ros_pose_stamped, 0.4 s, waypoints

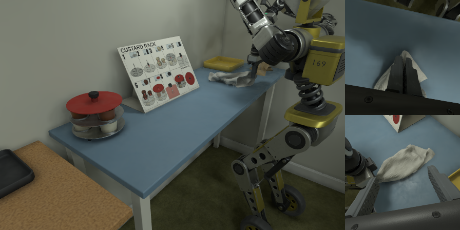R 392 -218 278, 19 74 -65, 97 -24 0, 79. L 283 -82 61, 0 0 -100, -15 99 0, 2. Base. Camera -343 1077 463, 66 -59 -46, -66 -75 0
right_pose: {position: {x: 0.3920, y: -0.2182, z: 0.2783}, orientation: {x: -0.716, y: -0.557, z: -0.332, w: 0.259}}
right_gripper: {position: 0.0786}
left_pose: {position: {x: 0.2828, y: -0.0820, z: 0.0608}, orientation: {x: -0.074, y: 0.997, z: 0.001, w: 0.001}}
left_gripper: {position: 0.0025}
base: {forward: 0.0000, left: 0.0000, turn_left: 0.000}

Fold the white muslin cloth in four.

right_pose: {position: {x: 0.3919, y: -0.2181, z: 0.2784}, orientation: {x: -0.716, y: -0.556, z: -0.332, w: 0.260}}
left_pose: {position: {x: 0.2709, y: -0.0848, z: 0.0523}, orientation: {x: -0.074, y: 0.997, z: 0.000, w: 0.001}}
left_gripper: {position: 0.0031}
base: {forward: -0.0002, left: 0.0000, turn_left: 0.000}
